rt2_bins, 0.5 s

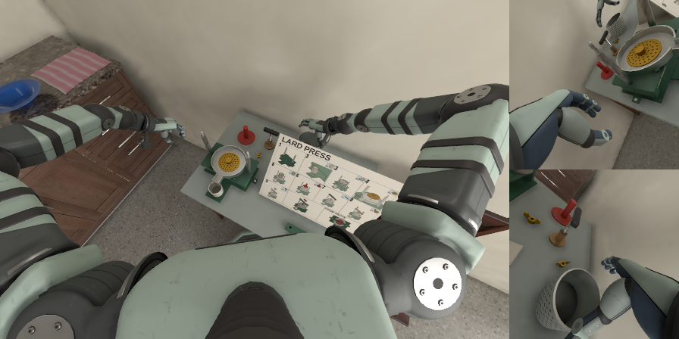R 540 -321 112, 0 0 -100, 91 41 0, 81, tips 13 -30 89, 18 109 91, 4 110 92, -10 110 88. L 572 247 172, 1 1 -100, -56 83 0, 34, tips 12 -16 105, 20 -63 106, 5 -62 105, -8 -34 55. Base. Head -8 64. Camera 117 -9 739, 43 -6 -90, -14 -99 0

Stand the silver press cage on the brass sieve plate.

0 128 127 113 129 126 128 0 128 131 131 128 123 131 128 124 131 128 124 131 128 128 128 128 128 128 147 128 128 128 128 128 128 128 128 128 128 128 128 128 128 128 128 128
